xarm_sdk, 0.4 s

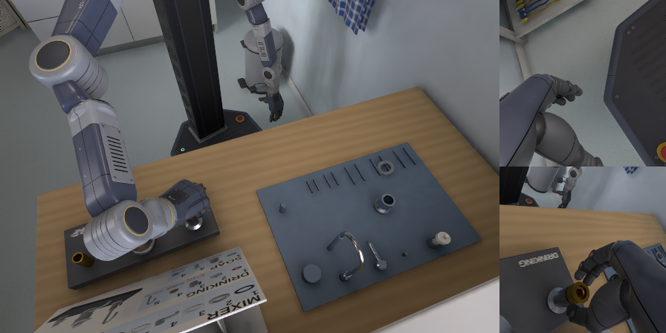R 543 -345 912, 0 1 -100, -43 90 1, 32, tips 15 23 124, 24 70 125, 6 70 125, -10 40 66, -22 39 60. L 82 239 436, -49 0 -87, -87 0 49, 96, tips 15 12 123, 21 -106 124, 4 -106 125, -13 -107 122, -28 -104 102. Base. Camera 812 -362 1505, -41 28 -86, 57 82 0
right.set_servo_cartesian([543.4, -344.6, 912.4, 179.5, 0.2, -154.3])
right.set_gripper_position(285)
right.move_thumb(14.9, 23.1, 124.2)
right.move_index(23.5, 70.3, 125.1)
right.move_middle(6.5, 70.4, 124.9)
right.move_ring(-9.7, 40.2, 65.9)
right.move_little(-21.6, 39.2, 59.6)
left.set_servo_cartesian([81.9, 239.4, 435.6, 150.9, 0.1, -90.0])
left.set_gripper_position(850)
left.move_thumb(15.0, 12.0, 123.1)
left.move_index(21.1, -105.7, 124.2)
left.move_middle(4.0, -106.2, 125.3)
left.move_ring(-12.6, -106.9, 121.5)
left.move_little(-28.2, -104.4, 102.2)
base.move(0.0, 0.0, 0.0)

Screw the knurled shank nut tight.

right.set_servo_cartesian([544.4, -344.5, 911.3, 179.7, 0.0, -154.3])
right.move_thumb(15.0, 23.5, 124.3)
right.move_middle(6.5, 70.9, 124.9)
right.move_little(-21.4, 39.3, 59.6)
left.set_servo_cartesian([82.0, 239.4, 435.5, 150.8, 0.0, -90.0])
base.move(0.0, 0.1, 0.0)
